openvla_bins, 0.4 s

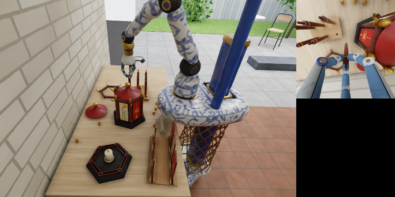R -122 -151 1100, -3 79 61, -65 45 -62, 10, tips 0 -12 146, 12 7 146, -12 7 146. Base. Camera 765, 4 -80 -60

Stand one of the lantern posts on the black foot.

65 139 87 128 127 130 0 128 128 128 128 128 128 128 128 128 128 128 128
